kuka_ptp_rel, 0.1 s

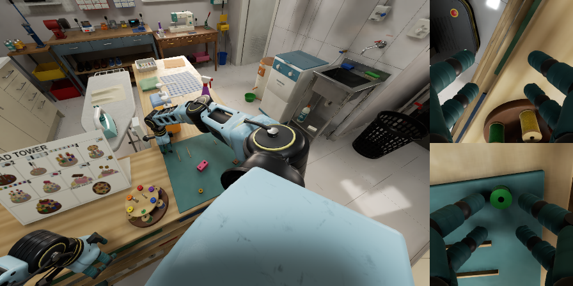R joints 71 33 -103 40 97 -63 49, 574 -357 31, 0 0 -100, 74 -67 0, 30, tips 19 -23 131, 19 23 131, -19 23 131, -19 -22 131. L joints 94 26 -128 100 -93 54 66, 424 107 77, -1 0 -100, 99 -14 0, 48, tips 19 32 131, 19 -32 131, -19 -32 131, -19 32 131. Torso joints 889. Base. Head -60 50. Camera 94 -67 684, 32 -55 -77, -86 -51 0

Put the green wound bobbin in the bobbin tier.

R: GRIP(29.9)
L: GRIP(47.9)
